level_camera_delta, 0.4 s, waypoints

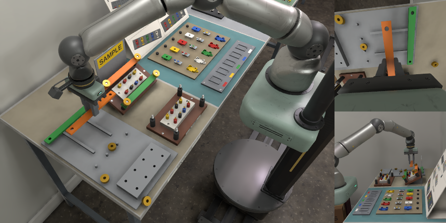R -224 657 554, -1 100 0, -83 -1 56, 21. Base. Camera 755, 1 77 64, 100 -2 0

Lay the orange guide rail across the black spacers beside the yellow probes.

R635477543500500499490 B500500500
